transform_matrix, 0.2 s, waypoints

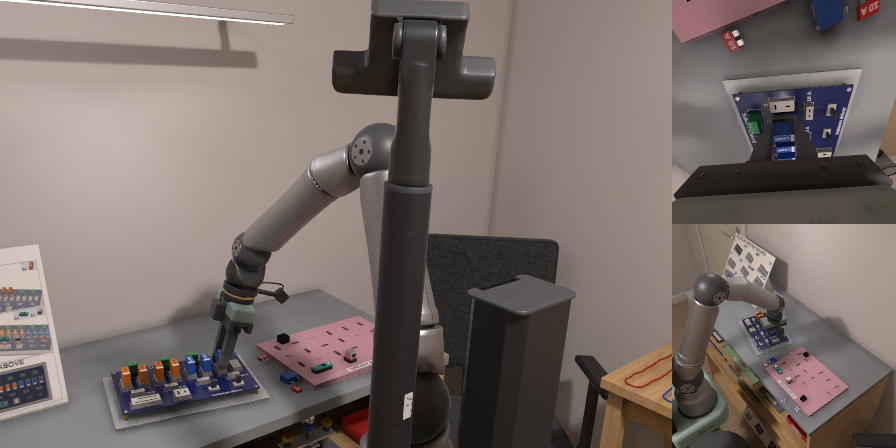R 481 78 51, 6 26 -96, -98 21 -1, 28. Base. Camera -531 622 625, 75 -61 -25, -62 -78 4
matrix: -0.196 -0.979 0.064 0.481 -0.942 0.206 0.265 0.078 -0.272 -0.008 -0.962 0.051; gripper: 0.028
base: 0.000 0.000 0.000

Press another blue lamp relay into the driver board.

matrix: -0.197 -0.979 0.060 0.481 -0.942 0.206 0.265 0.080 -0.271 -0.004 -0.962 0.039; gripper: 0.000
